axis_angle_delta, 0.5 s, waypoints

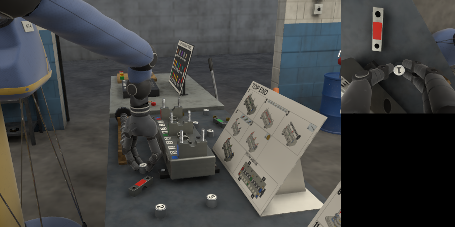R 567 -412 32, 1 1 -100, -80 60 0, 22, tips 0 -22 177, 15 20 178, -15 24 179. Base. Camera 561 -1335 513, 10 94 -31, 99 -11 -2

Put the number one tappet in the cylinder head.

position: 0.0 0.1 2.1; gripper: 0.4; thumb: 0.0 0.9 -0.4; index: 0.0 -0.6 -0.2; middle: 0.0 -1.1 -0.3
